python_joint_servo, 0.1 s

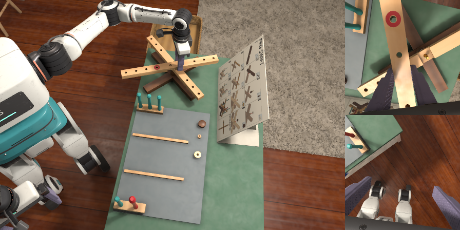R joints 115 21 -92 91 -67 96 -110, 436 -61 328, 0 0 -100, 0 -100 0, 128. L joints 109 117 -95 87 82 -101 34, 184 690 174, 1 -1 -100, -89 45 -1, 33. Torso joints 376. Base. Camera 766 149 1172, -35 31 -88, 63 78 2
right.servo_j([2.007, 0.371, -1.609, 1.583, -1.161, 1.684, -1.913])
right.gripper.move(0.128)
left.servo_j([1.895, 2.033, -1.664, 1.518, 1.427, -1.757, 0.587])
left.gripper.move(0.033)
torso.move(0.376)
base.move(0.000, 0.000, 0.000)

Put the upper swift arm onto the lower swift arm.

left.servo_j([1.879, 2.054, -1.662, 1.410, 1.403, -1.724, 0.641])
left.gripper.move(0.000)
